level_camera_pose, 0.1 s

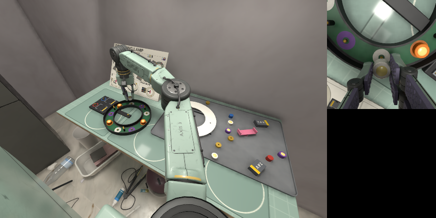R -203 453 600, 0 100 0, -99 0 -13, 24. Base. Head 28 43. Camera 521, 0 68 73, 100 0 0
R449613400500600500401500487024 B500500500 E500500

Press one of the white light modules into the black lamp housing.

R449616400500600500401500488014
